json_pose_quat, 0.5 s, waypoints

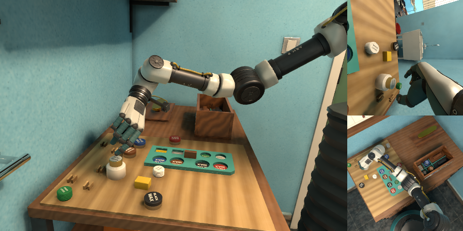R 625 -407 103, 65 -7 -76, 11 99 0, 33, tips 15 14 124, 15 80 125, 6 44 74, -10 40 66, -21 39 60. Base. Camera 788 169 395, -48 -82 -32, -87 49 5
{"arm": {"position": [0.625, -0.407, 0.103], "rotation": [0.348, 0.054, 0.936, -0.018], "gripper": 0.033, "thumb": [0.015, 0.014, 0.124], "index": [0.015, 0.080, 0.125], "middle": [0.006, 0.044, 0.074], "ring": [-0.010, 0.040, 0.066], "little": [-0.021, 0.039, 0.060]}, "base": [0.000, 0.000, 0.000]}

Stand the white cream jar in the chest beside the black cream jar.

{"arm": {"position": [0.621, -0.408, 0.072], "rotation": [0.343, 0.054, 0.938, -0.020], "thumb": [0.015, 0.013, 0.124], "ring": [-0.010, 0.040, 0.065]}}
